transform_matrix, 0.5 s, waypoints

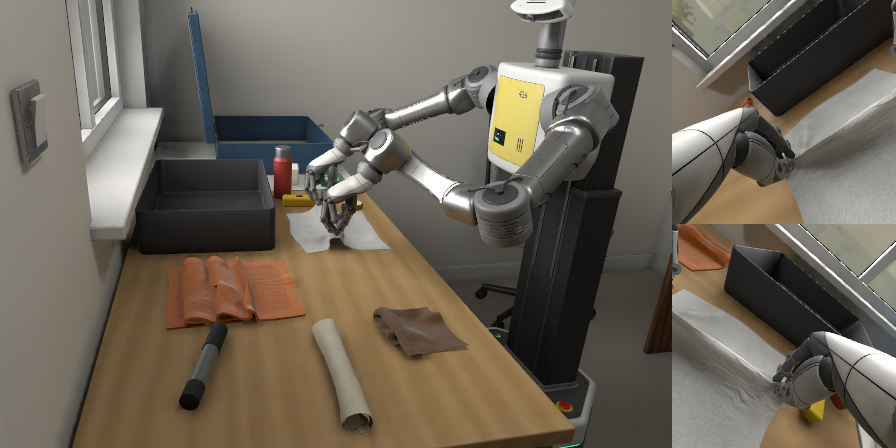R 615 -138 49, -2 0 -100, 100 -2 -2, 0, tips 18 47 132, 26 61 136, 6 58 134, -11 46 60. L 624 96 51, -1 0 -100, -100 3 1, 0, tips 18 -48 132, 26 -61 135, 8 -58 134, -11 -47 60. Base. Camera 963 1309 551, -25 -90 -36, -97 25 5
right matrix: 0.022 1.000 -0.018 0.615 1.000 -0.022 0.000 -0.138 0.000 -0.018 -1.000 0.049; gripper: 0.000; thumb: 0.018 0.047 0.132; index: 0.026 0.061 0.136; middle: 0.006 0.058 0.134; ring: -0.011 0.046 0.060
left matrix: -0.034 -0.999 -0.012 0.624 -0.999 0.034 0.000 0.096 0.000 0.012 -1.000 0.051; gripper: 0.000; thumb: 0.018 -0.048 0.132; index: 0.026 -0.061 0.135; middle: 0.008 -0.058 0.134; ring: -0.011 -0.047 0.060
base: 0.000 0.000 0.000

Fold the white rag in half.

right matrix: 0.022 0.998 -0.066 0.599 1.000 -0.022 0.000 -0.137 -0.001 -0.066 -0.998 0.077; thumb: 0.020 0.068 0.123; index: 0.022 0.044 0.129; middle: 0.005 0.047 0.128
left matrix: -0.034 -0.998 -0.059 0.608 -0.999 0.033 0.006 0.096 -0.004 0.059 -0.998 0.079; thumb: 0.020 -0.068 0.123; index: 0.023 -0.047 0.130; middle: 0.006 -0.048 0.129; ring: -0.011 -0.046 0.060
